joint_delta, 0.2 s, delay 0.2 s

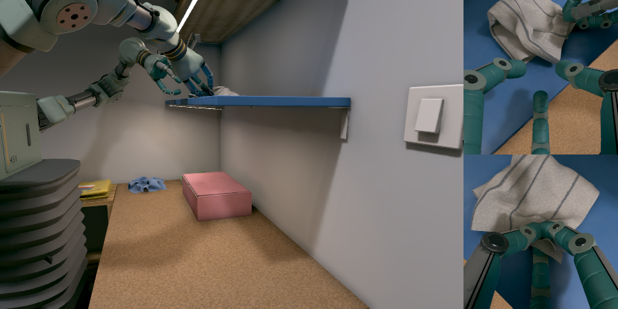R joints 131 21 -107 90 -89 46 -41, 602 50 430, 58 57 -58, 40 -82 -41, 0, tips 0 -7 148, 6 2 149, -9 5 149. L joints 116 56 -74 112 -108 76 -54, 532 172 452, 67 -52 -53, -32 -85 43, 35, tips 0 26 146, 22 -13 146, -22 -13 147. Torso joints 289. Base. Camera 470 -852 385, 23 96 -17, 97 -23 1

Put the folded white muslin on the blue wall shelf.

R504497506488511512485537t500526482i468482471m535480471 L534458471498461551553502t500501500i501499500m498499500 B500500500
